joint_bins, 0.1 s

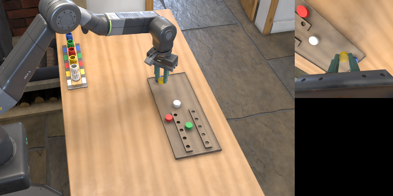R joints -16 57 49 0 74 -28, 720 117 73, 0 0 -100, -69 73 0, 25. Torso joints 448. Base. Camera 359 -895 1040, 20 68 -71, 96 -28 0

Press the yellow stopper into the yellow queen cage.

122 119 142 128 123 134 3 128 128 128 128
